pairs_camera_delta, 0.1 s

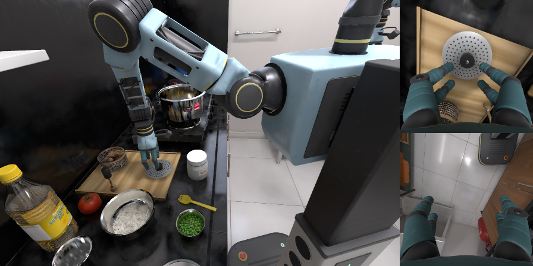R 658 -285 756, 5 84 53, -97 16 -16, 112, tips 19 -66 131, 19 66 131, -19 66 131, -19 -66 131. L -189 110 726, 5 84 53, 16 52 -84, 44, tips 19 30 131, 19 -30 131, -19 -30 131, -19 30 131. Base. Camera 535, -5 -84 -54

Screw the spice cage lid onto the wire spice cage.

R: position x=+0 y=+0 z=+0 | L: position x=+1 y=+12 z=+7 grip=-13 thumb thumb_x=+0 thumb_y=-8 thumb_z=-2 index index_x=+0 index_y=+11 index_z=-2 middle middle_x=+0 middle_y=+12 middle_z=-3 ring ring_x=+0 ring_y=-12 ring_z=-3 | base forward=+0 left=+0 turn_left=+0.0
